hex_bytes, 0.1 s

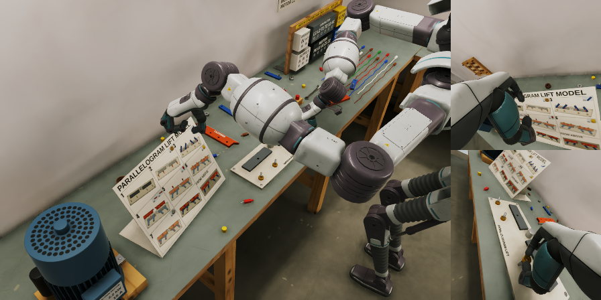R 327 1032 1240, 0 100 0, -100 0 -7, 7, tips 24 38 133, 27 75 135, 9 56 79. L -129 740 904, 0 100 0, 100 0 0, 25, tips 24 -27 133, 25 -89 135, 9 -55 93. Base. Camera 1085, 0 67 74, 100 0 0

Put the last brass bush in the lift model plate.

7FD80F8217F87F1800FFF800800800800800800800800800800800800800800800CA9800800800800800800800800800800800800
